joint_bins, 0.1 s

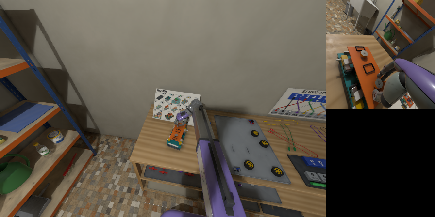R joints -4 84 255 36 -92 -105, 736 155 911, 2 0 -100, -30 95 -1, 32, tips 15 24 122, 23 71 123, 6 71 123, -9 31 78, -18 32 70. Torso joints 691. Base. Camera 40 185 1680, 75 13 -65, 17 -99 0

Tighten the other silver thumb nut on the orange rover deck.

125 128 139 119 112 103 85 128 129 128 128 127 128 128 127 128 128 128 128 128 128 128 128 128 128 128
